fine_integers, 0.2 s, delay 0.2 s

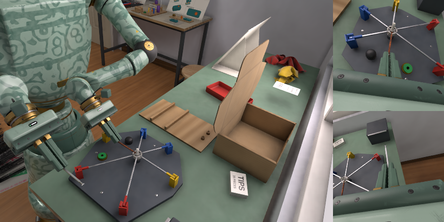R 495 -249 159, 82 0 -57, 0 -100 0, 3. L 449 -31 54, 79 0 -61, 0 -100 -1, 3. Base. Camera 863 -413 596, -42 68 -60, 81 58 9
49520,-24871,15949,-27820,23,-14493,275,44941,-3131,5374,-28188,110,-13779,275,0,0,0

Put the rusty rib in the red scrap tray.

49522,-24874,15950,-27821,22,-14495,0,44722,-3095,7998,-28197,96,-13775,15,-6,23,3
